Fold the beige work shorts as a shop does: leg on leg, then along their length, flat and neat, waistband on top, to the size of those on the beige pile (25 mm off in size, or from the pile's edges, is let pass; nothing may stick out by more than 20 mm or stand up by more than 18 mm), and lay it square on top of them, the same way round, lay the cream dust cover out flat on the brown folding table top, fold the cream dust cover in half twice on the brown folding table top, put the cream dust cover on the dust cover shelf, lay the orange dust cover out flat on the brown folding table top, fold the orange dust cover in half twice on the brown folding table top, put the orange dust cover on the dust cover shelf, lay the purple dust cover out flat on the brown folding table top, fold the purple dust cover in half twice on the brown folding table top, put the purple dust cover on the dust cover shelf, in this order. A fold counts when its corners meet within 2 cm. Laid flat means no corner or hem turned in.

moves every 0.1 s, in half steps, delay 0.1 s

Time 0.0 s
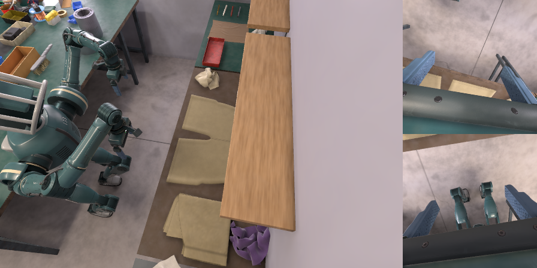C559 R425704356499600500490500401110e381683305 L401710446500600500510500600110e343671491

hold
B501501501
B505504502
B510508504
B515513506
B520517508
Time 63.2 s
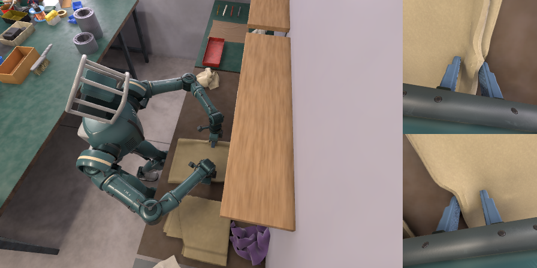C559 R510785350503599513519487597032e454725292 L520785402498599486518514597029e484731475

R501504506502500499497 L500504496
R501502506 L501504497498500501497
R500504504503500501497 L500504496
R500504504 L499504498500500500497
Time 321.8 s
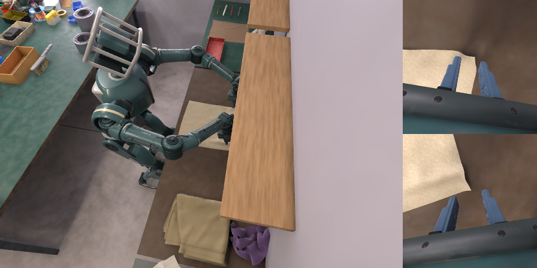C559 R544770395524597495595475482040e473703353 L558780468508600498595492470030e496714515

L498492501499482494500
L501494502498486497500
L501496502499490498500
hold
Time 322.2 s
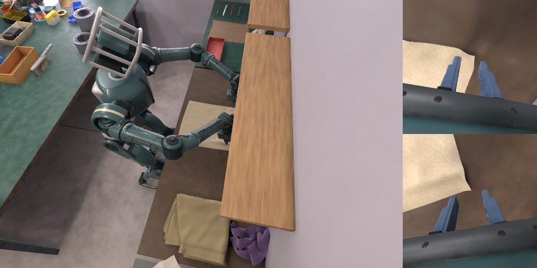C559 R544770395524597495595475482040e473703353 L558779468511599498598488481030e495713517

hold
L500500500
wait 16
R500506504501500502490 L500500496
R502510511501500506500 L498500489499498503500e503494489
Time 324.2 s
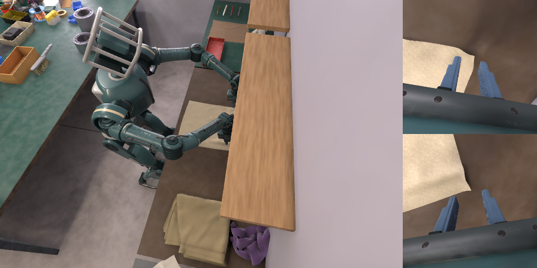C559 R544770395524597495595475482040e473703353 L558778468511599498598488482030e495713517

R503516517502500511500 L497502483501498506500
R504522519504500514500 L497504479501498506500
R504524519505500516500 L496506477501498509500
R504522519503500517500 L497504479501498509500
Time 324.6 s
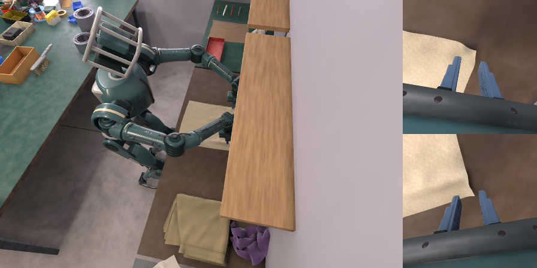C559 R545774399516599497597484481030e476707360 L558779464507600499598493483030e497713511

R502524520503500517500 L496506481501498509500
R502522515504500519500 L496508486503496510500
R501524509502500515500 L497508490502498508500
R499524505502500511500 L499510494501498506500
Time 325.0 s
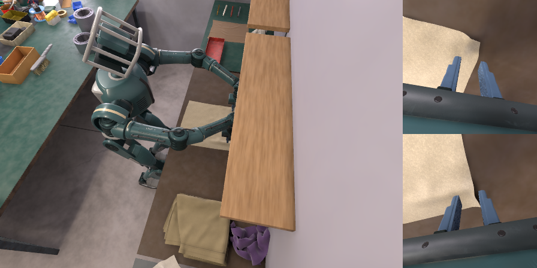C559 R546779403502600499598498481030e478712372 L557780460500600500599500485030e497714504

R498524504 L499514498
R498522501 L500516500
R499518498500500500500 L500514500
R502510499 L500510500
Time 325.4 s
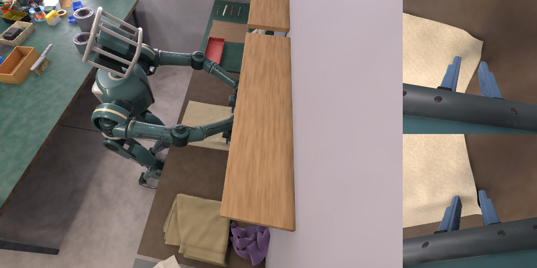C559 R545784403499600499598501481030e478715374 L557783460498600500599502486030e497716503

L500506500
hold
hold
hold
R500504500 L500502500
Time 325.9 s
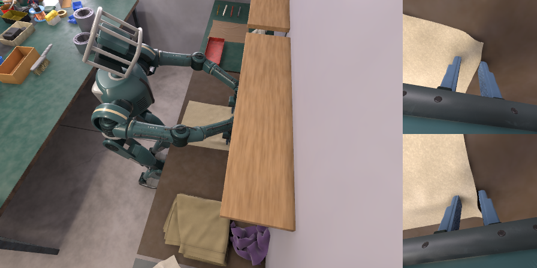C559 R545785403499600499598501481030e478715375 L557784460498600500599502486030e497717502

R500506500 L500506500
R500506500 L500506500
R500506500 L500506500
R500506500 L500506500
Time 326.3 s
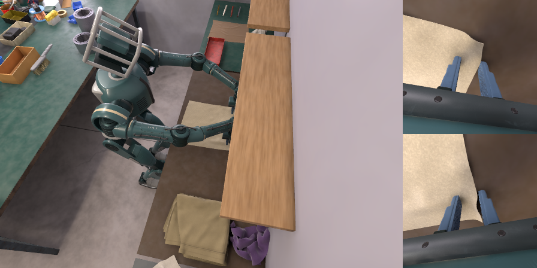C559 R545786403499600499598501481030e478716375 L557786460498600500599502486030e497717502

R500506500 L500506500
R500508500
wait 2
R498506501500500500497 L500506500500500500497
R498506501500500500497 L498506501
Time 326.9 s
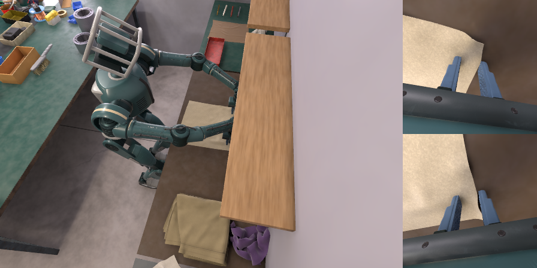C559 R545786403499600500598501481030e478716375 L557786460499600500599501486030e497717502

R498506501500500500497 L496506500499500503497
L496506500499500503497
R498506501500500500497 L496508500
L494508501501502502497
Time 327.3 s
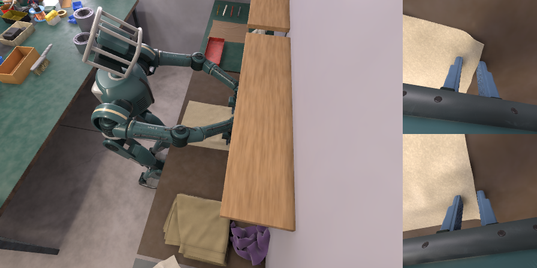C559 R545786403499600500598501481023e478716374 L557786460499600500599501486025e497717503

R497506499500500500497
R496506500 L494506501501500502497
R497508499500500500497
R496506500 L495508503501500502497
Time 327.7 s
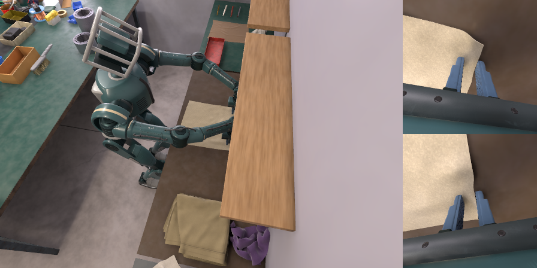C559 R544786403499600500598501481020e478716373 L556786460499600500599501486021e497717504

R496506500500500500497 L495508503
R497508499500500500497 L495508503501500502497
R496508498498500501497 L494506501
R495506499 L494508501499500503497
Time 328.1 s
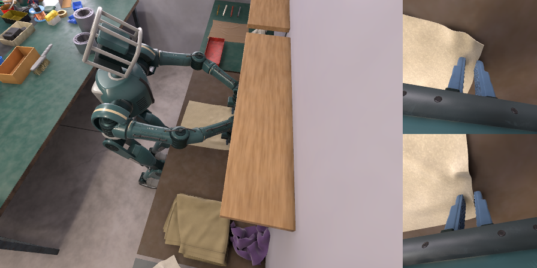C559 R544786404499600500598501481015e478716372 L556786460499600500599501485017e497717505

R495506499501500502497 L495508503
L495508503501500502497
R497508499500500500497 L495508503
L494506501501500502497
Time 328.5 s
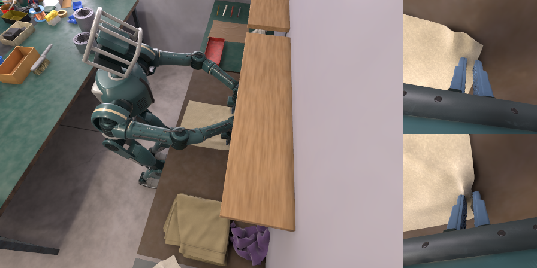C559 R543786404499600500598501482010e477715371 L555786460499600500599501486013e497717505

R497508499498500501497 L494508501
R495508499 L495508503501500502497
R495506499501500502497 L495508503
L495508503501500502497
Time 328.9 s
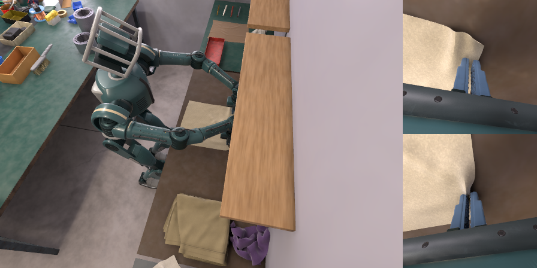C559 R542786404499600500598501482003e477715371 L554786460499600500599501486005e497717506

R497508499
L497506502
hold
R497508499498500501506
hold
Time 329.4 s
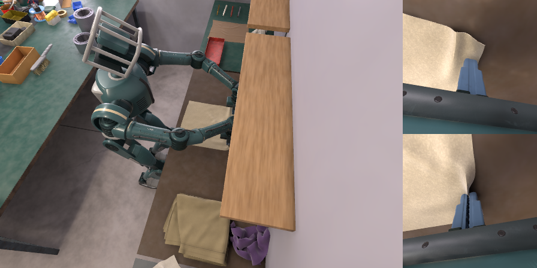C559 R542786404499600500598501482002e477715370 L554786460499600500599501485000e497717506

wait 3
L499506503
L503506501
L505506501
L509506499
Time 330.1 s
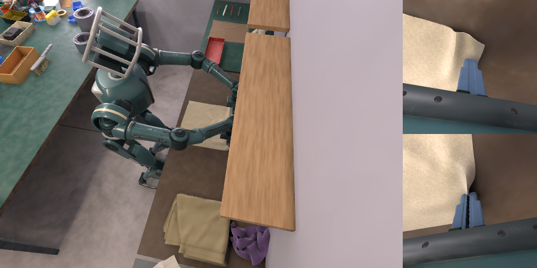C559 R542786404499600500598500482002e477715370 L554786460499600500599501485000e497717506

L511506498
L509504499
L510504501
L512504500
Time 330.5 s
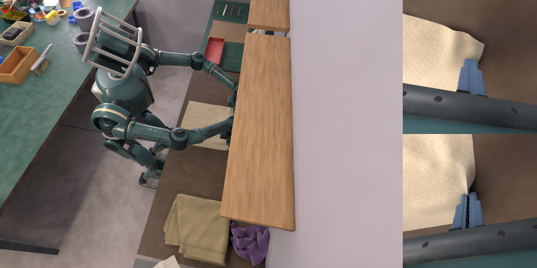C559 R542786404499600500598500482002e477715370 L556786460498600500599502485000e497718503

hold
hold
hold
L502500499500500500536
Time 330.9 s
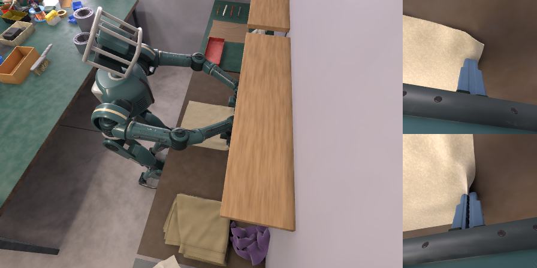C559 R542786404499600500598500482002e477715370 L557786460498600500599502485000e497718502

L503496498
L506492499
L506486499501500497500
L505484501
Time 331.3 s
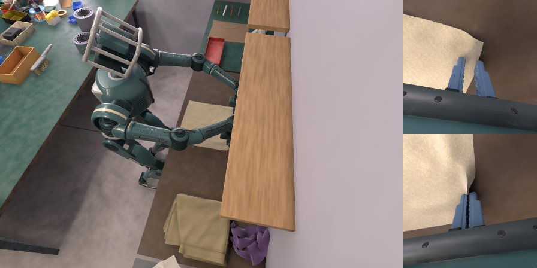C559 R542786404499600500598501482002e477715370 L558784459499600500599501485026e497717502

L506484506
L506488510
L505490513
L503492512
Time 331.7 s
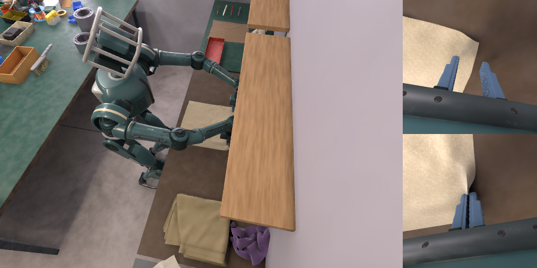C559 R542786404499600500598501482002e477715370 L559781461499600500599501485036e498715503

L502494511
L503498510
L504500507
hold
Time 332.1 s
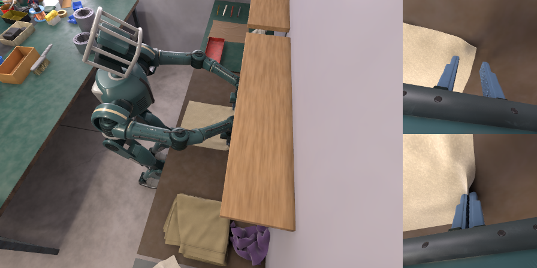C559 R542786404499600500598501482002e477715370 L559780463499600500599501485036e497715505

hold
hold
L500502504
L499504510
L499510514499500498500
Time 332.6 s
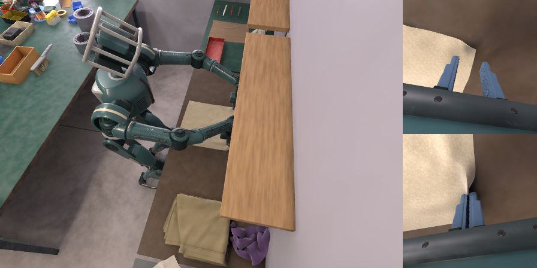C559 R542786404499600500598501482002e477715370 L559780465499600500599501485036e497715506

L498514517
L501516513
L500518504498500501500
L500516500
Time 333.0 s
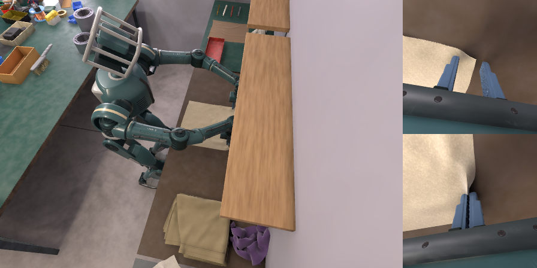C559 R542786404499600500598501482002e477715370 L559783467500600500599500485036e497717508

L500512500
hold
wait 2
L502502499
L502504499
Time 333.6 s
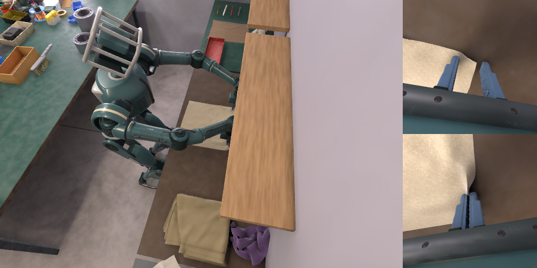C559 R542786404499600500598501482002e477715370 L559785467500600499599500486036e497718508

L500506500
L500506500
L500508500
L500508500
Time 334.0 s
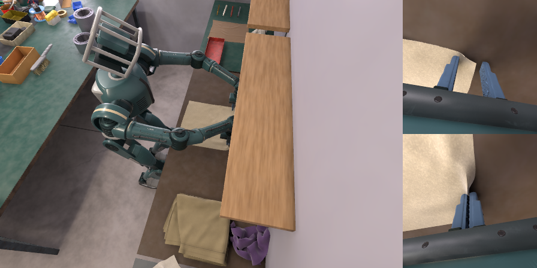C559 R542786404499600500598501482002e477715370 L559786467500600499599500486036e497718507

hold
hold
L500508500500500500497
L498508501500500500497
L498508501500500500497
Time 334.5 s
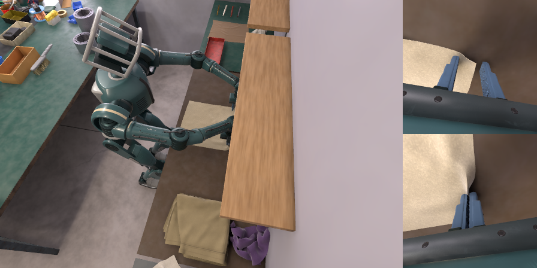C559 R542786404499600500598500482002e477715370 L559786467500600499599500486034e497718507

L498508501500500500497
L498508501500500500497
L498508501500500500497
L498508501500500500497
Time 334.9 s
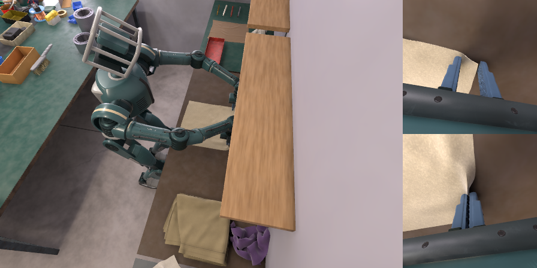C559 R542786404499600500598500482002e477715370 L558786467499600499599501486028e497718508

L498506501499500498497
L498508501499500498497
L498508501500500500497
L498508501500500500497
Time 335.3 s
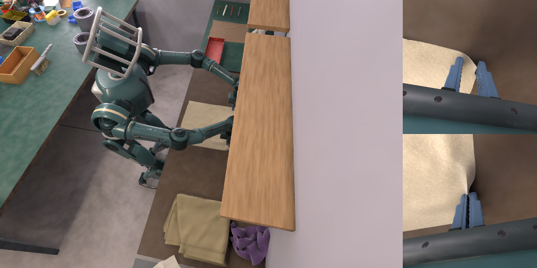C559 R542786404499600500598500482002e477715370 L558786467500600499599500486023e496718509

L498508501500500500497
L498506501500500500497
L498508501500500500497
L498508501500500500497
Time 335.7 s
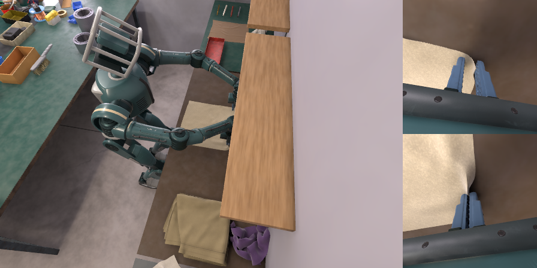C559 R542786404499600500598500482002e477715370 L557786467499600499599501486018e496718510

L498508501500500500497
L498506501500500500497
L498508501500500500497
L498508501500500500497
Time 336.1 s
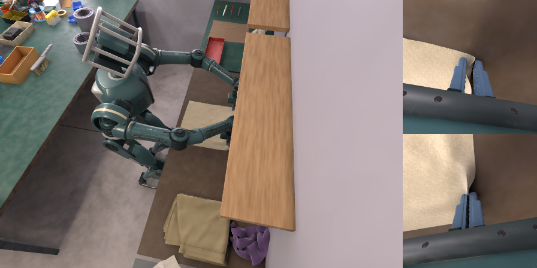C559 R542786404499600500598500482002e477715370 L557786467499600499599501486013e496718510

hold
L496508500500500500497
hold
L495508503500500500497
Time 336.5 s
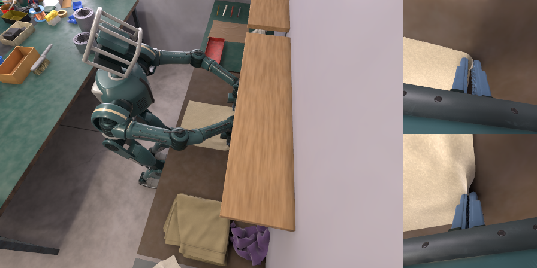C559 R542786404499600500598501482002e477715370 L556786467500600499599500486008e496718511

L495508503
hold
L497508502
L495508503501500502497
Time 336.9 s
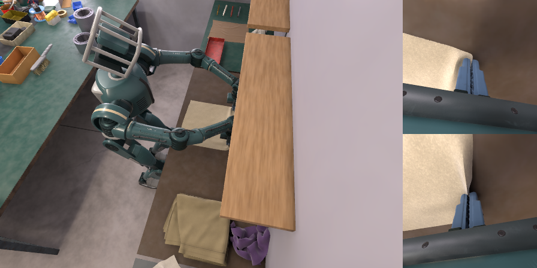C559 R542786404499600500598501482002e477715370 L556786467500600499599499486002e496718512

hold
hold
L498508501501500502506
hold
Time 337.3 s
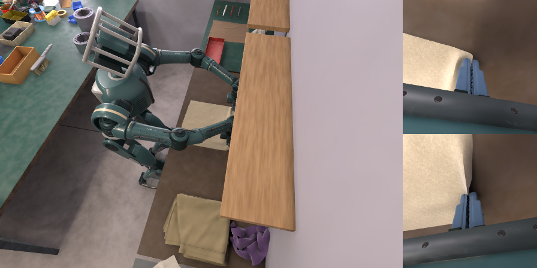C559 R542786404499600500598501482002e477715370 L555786467500600499599500486002e496718512

hold
hold
hold
R494500501499500498500 L495502503501500497500
R489490502498500492500 L489492504499500491500
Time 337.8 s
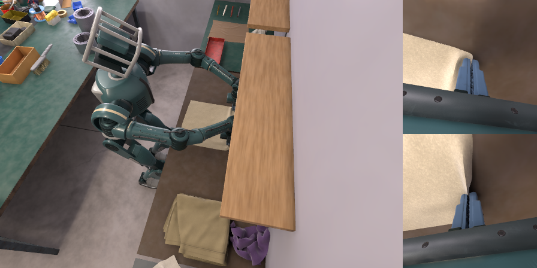C559 R542786404500600499598500482002e477715369 L555786468501600499599499486002e496718513

R482476501496500486500 L481476507499502487500
R476464502496500481500 L473462506497502483500
R471462505496500481500 L469460506497502483500
R469462506497500483500 L468462505497502483500
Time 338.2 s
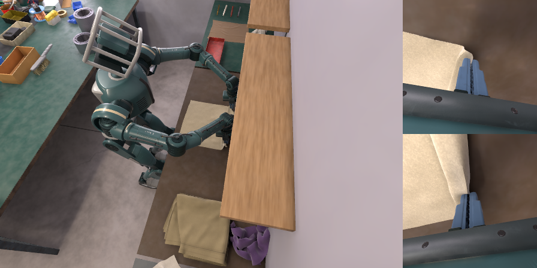C559 R536778405515599496597485482002e475709358 L549778469515599498598485484002e492714525

R467462507499500487500 L466464506496500486500
R466464506498500489500 L465464507498500489500
R465464507497500490500e489470476 L466466508499500491500
R465466507497500490500e487466477 L465466507498500492500
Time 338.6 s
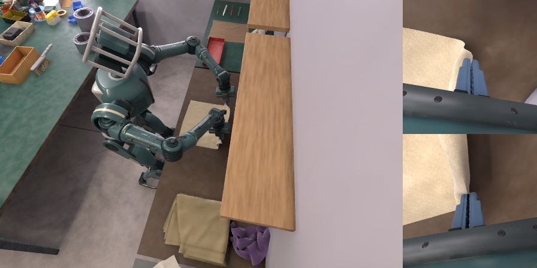C559 R530771406523597495596477482002e472703350 L542771470523597497596477485002e488711534

R463470508499500491500 L463468508497500490500
R461472509499500494500 L459472510499500491500
R458474508500500496500 L457476509e485482525
R455478510500500500500 L454480508
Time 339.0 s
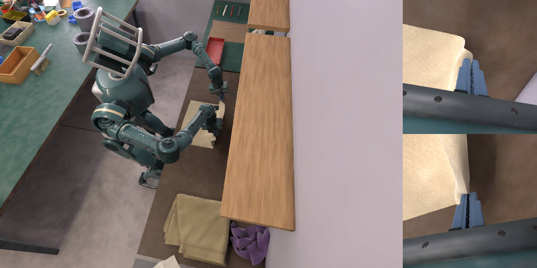C559 R521764407528596495594471482002e469697346 L533764472529596496595471485002e484708541

R452482509500500504500 L451484507500500504500
R449486511501500509500 L449486508501500509500
R448488509502500511500 L448488509502500511500
R448488509502500511500 L449488511502500511500
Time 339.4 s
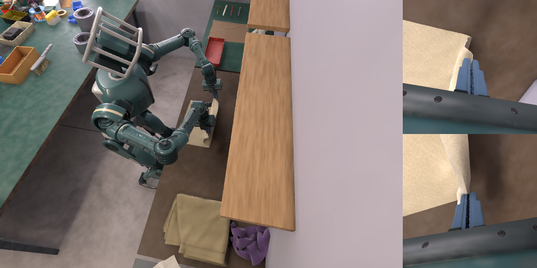C559 R510761409524597495595476482002e467695344 L522761473524597496596476485002e481707545

R453490511502500511500 L452492509502500511500
R459494510502500508500e496488498 L459496510503500510500
R469498506501500506500e497488499 L469498506501502506500
R477498504e498498497 L479498503500500504500
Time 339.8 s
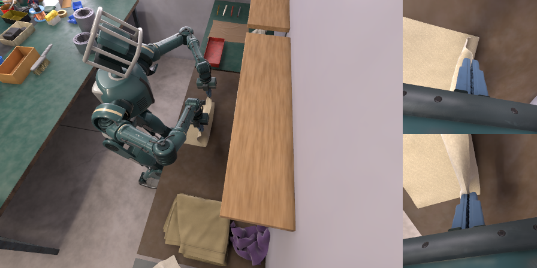C559 R501759411518598496597482482002e466693343 L513760475518598497597482484002e479706548

Re500502500 L489500502
R497500499501500502500
R500502500 L500500500
hold
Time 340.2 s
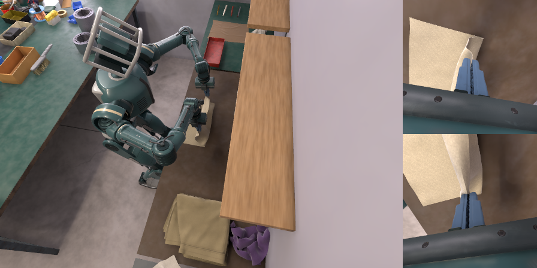C559 R499759411517599497597483482002e466694342 L512759475517599497597483485002e478706548

hold
hold
R492502502 L492502502
R482506506 L483506507
R473512509 L472510512
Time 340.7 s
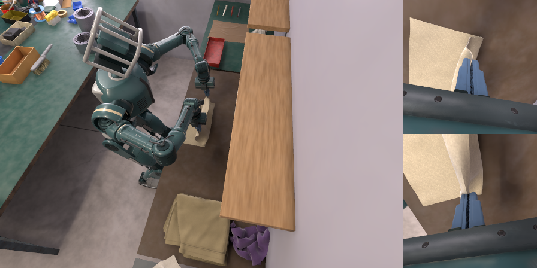C559 R498760412517599497597483482002e466694342 L511760476517599497597483485002e478706549

R465518511 L466514513
R462522510 L464518514
R464522509499500498500 L464522514
R465522511 L466522513500502500500
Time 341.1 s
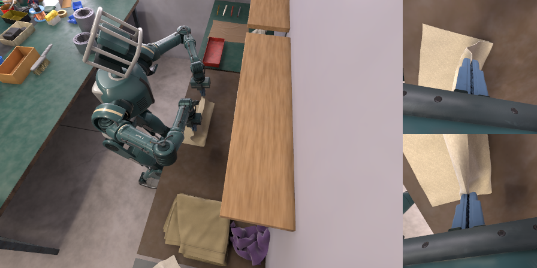C559 R490764414517598496597482482002e467696343 L503764479517598497597483485002e474708553

R466524513 L465524511
R468528509 L468528509
R470532508499500498500 L470530508501500497500e488502511
R470532508 L471532510e486506512
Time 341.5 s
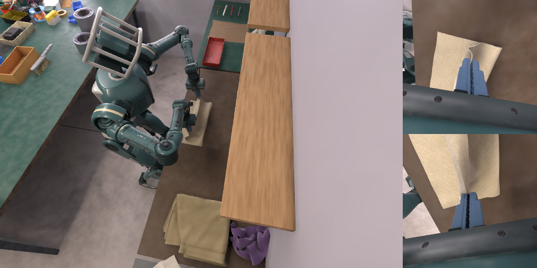C559 R483769416518598496597482482002e468699345 L496769480517598497597482484002e470709556

R473532509501500497500 L473532509498500497500e484512512
R476534507500500496500 L477534509498500497500
R480534505 L481534507500500496500
R483534503498500497500 L482534506500500496500
